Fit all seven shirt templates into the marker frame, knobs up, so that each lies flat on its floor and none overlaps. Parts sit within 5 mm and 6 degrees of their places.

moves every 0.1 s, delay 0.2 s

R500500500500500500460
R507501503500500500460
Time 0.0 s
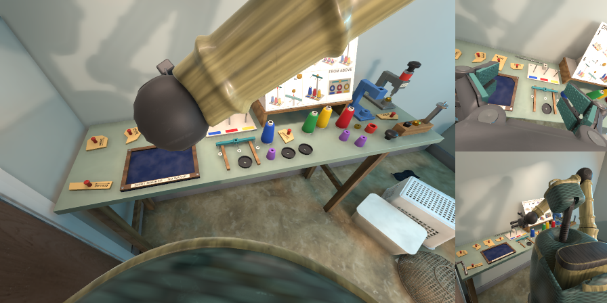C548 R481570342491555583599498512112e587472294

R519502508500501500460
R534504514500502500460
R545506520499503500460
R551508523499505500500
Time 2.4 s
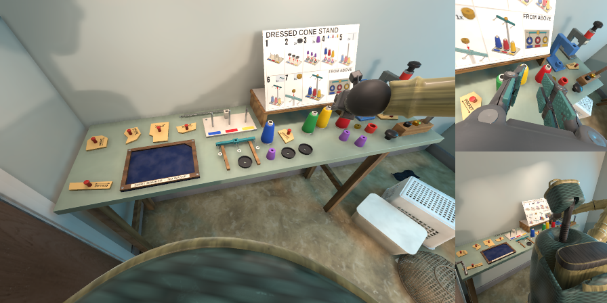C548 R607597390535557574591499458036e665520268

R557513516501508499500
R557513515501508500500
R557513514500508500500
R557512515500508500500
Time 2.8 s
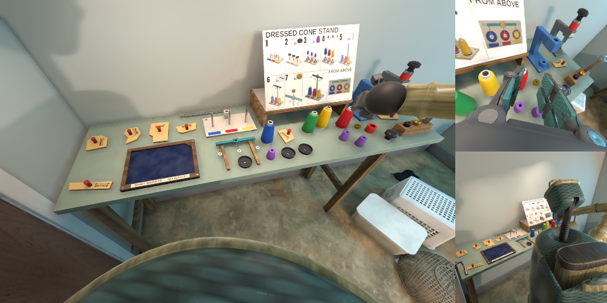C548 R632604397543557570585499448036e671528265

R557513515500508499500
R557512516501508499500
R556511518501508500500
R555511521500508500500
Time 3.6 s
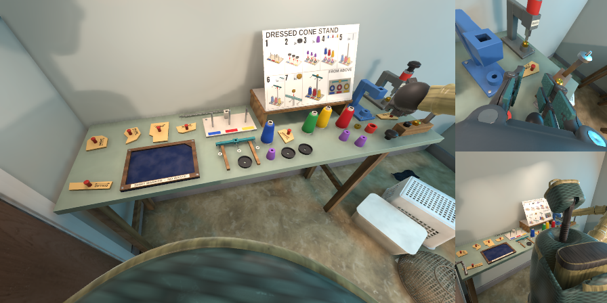C548 R682615413558558557571500429036e673537269

R528508527501505499500
R519508520
R511508514500502500500
R505505508500501500500
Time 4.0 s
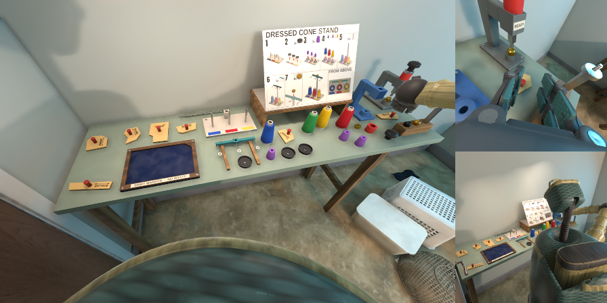C548 R697620424563557552564500423036e668539282

R500501504
hold
hold
hold
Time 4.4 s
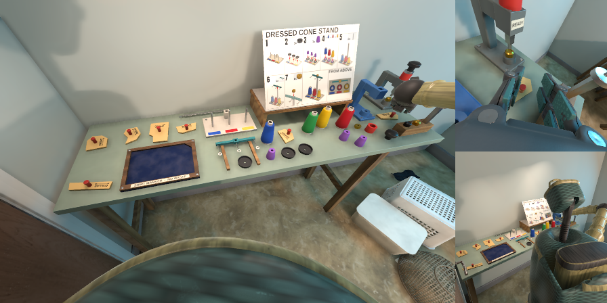C548 R700622427563558552563500423036e666541287

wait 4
R499498500
hold
hold
R499499500
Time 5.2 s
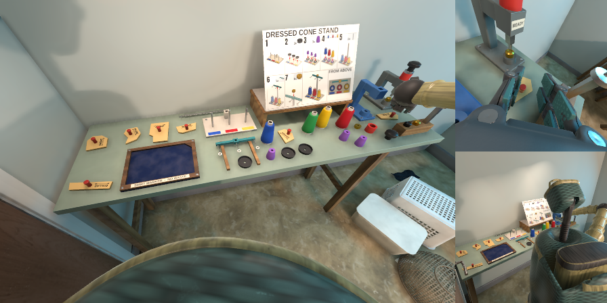C548 R699622427563558552563500423036e666541287

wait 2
R499504503
R500512508
R501519511
R503521511
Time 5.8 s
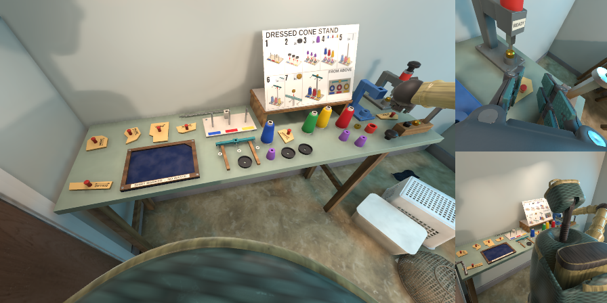C548 R699623428563558552563500423036e666541288

R504517509
R504513506
R503507504
R501504501
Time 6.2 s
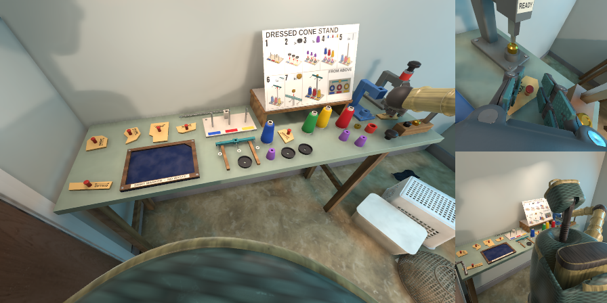C548 R701632433563558552563500423036e664546294

hold
R499499500
R499498500500500500472
hold
R500499500
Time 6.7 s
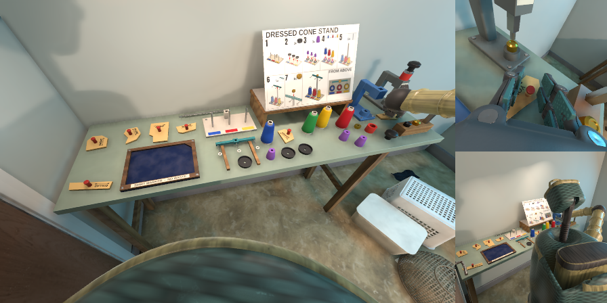C548 R702634433563558552563500423036e663547296

hold
hold
hold
R497487499500499500500
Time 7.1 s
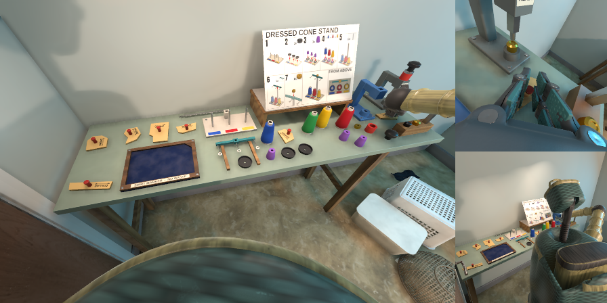C548 R702633433563558552563500423015e663547296

R494475496500497500500
R483468486500493500500
R471469476501487499500
R460473469501482500500
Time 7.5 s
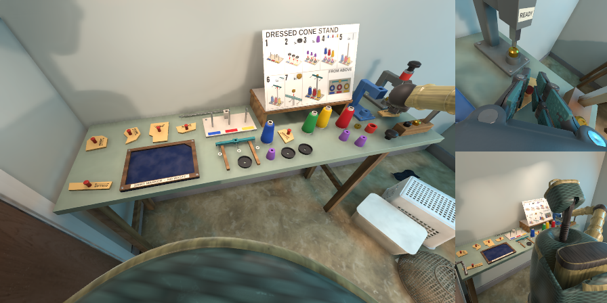C548 R700627432562558554566500425015e664545293

R452477464500479500500
R447482462500477500500
R443487463500476500500
R442493464500477501500
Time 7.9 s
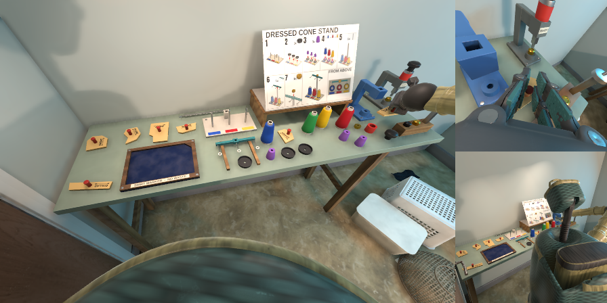C548 R682616418546556569584499445015e673540271

R441496465499477501500
R439498465499477500500
R438500467500477500500
R437502469499478501500
